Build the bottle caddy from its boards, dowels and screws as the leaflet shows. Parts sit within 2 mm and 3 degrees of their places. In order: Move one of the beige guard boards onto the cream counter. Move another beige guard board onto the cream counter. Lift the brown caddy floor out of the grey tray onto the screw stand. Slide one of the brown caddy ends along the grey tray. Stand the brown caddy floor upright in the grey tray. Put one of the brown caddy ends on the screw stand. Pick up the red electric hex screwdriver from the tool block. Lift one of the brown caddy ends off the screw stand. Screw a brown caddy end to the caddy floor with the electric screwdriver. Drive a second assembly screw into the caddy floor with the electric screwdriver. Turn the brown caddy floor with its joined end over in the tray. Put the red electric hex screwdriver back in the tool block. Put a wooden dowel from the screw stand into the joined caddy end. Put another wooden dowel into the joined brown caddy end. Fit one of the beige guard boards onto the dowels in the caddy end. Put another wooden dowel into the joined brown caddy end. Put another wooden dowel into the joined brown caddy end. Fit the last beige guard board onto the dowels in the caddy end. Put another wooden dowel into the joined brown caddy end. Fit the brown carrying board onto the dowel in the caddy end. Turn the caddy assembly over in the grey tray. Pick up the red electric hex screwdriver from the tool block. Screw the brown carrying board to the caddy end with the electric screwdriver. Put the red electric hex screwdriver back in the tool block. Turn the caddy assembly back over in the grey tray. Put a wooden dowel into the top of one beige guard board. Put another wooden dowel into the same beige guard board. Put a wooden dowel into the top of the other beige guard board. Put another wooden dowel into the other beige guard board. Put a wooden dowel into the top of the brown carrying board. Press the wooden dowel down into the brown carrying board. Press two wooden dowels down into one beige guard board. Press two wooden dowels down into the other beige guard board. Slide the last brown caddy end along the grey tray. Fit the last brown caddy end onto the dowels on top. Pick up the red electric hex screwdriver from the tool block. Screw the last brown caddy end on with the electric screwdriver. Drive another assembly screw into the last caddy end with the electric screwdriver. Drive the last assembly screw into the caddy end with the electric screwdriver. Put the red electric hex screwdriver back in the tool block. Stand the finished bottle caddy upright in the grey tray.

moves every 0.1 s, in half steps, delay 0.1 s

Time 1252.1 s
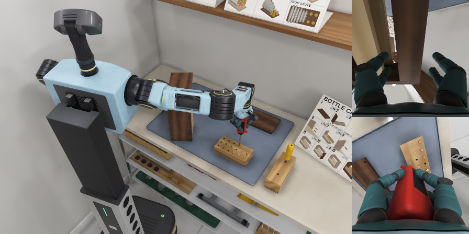C545 R562772502500600499415499447017t519483629i519517629m481518630r481482630e528681443 L466780581600500490510500600086t519552631i519449631m481448631r481551631e357746544

R498510498i502456465m502454462r502546463
Ri502457465m502454462r502546463
Ri502456465m502454462r502546463
Ri502457466m502454462r502546463
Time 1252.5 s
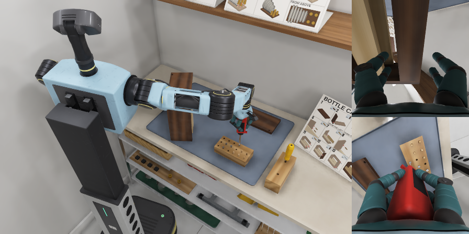C545 R562773502500600499415499447017t519483629i519516629m481518630r481482630e529682444 L466780581600500490510500600086t519552631i519449631m481448631r481551631e357746544

R496502500i502457466m502455462r502546463
R496492500i502457466m502455462r502546463
R498480498i502457466m502455462r502546463
R498462498i502457466m502455462r502546463
